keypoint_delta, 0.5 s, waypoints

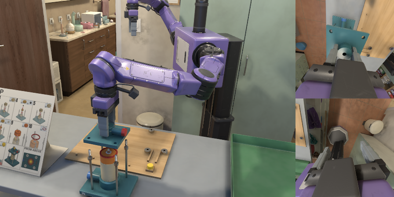R -79 277 1537, 0 100 0, -17 0 98, 94. L -120 448 751, 0 100 0, 28 0 96, 42. Base. Camera 676, 1 41 91, 100 -3 0

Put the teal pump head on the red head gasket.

R500500501 L504509482494500480505499518 B500500500
